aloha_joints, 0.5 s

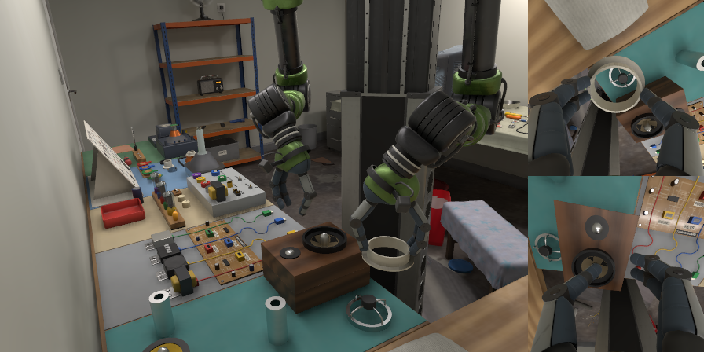R joints -21 -29 132 30 -79 126, 279 -94 955, 0 -3 -100, -26 -97 3, 40, tips 0 -29 146, 12 28 146, -12 28 146. L joints -1 -22 126 35 -85 120, 351 148 957, 0 0 -100, 44 -90 0, 67, tips 0 42 145, 12 -42 147, -12 -42 147. Torso joints 748. Base. Camera 961 326 1327, -76 -55 -35, -57 82 -7
[-0.022, -0.376, 2.208, 0.617, -1.485, 2.103, 0.53, 0.000, 0.042, 0.145, 0.012, -0.042, 0.147, -0.012, -0.042, 0.147, -0.373, -0.514, 2.298, 0.524, -1.375, 2.207, 0.32, 0.000, -0.029, 0.146, 0.012, 0.028, 0.146, -0.012, 0.028, 0.146, 0.748, 0.000, 0.000, 0.000]

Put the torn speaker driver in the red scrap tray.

[0.007, -0.367, 2.202, 0.610, -1.486, 2.102, 0.42, 0.000, 0.028, 0.144, 0.012, -0.029, 0.146, -0.012, -0.030, 0.146, -0.647, -0.437, 2.132, 0.564, -1.354, 2.086, 0.32, 0.000, -0.029, 0.146, 0.012, 0.028, 0.147, -0.012, 0.028, 0.147, 0.748, 0.000, 0.000, 0.000]
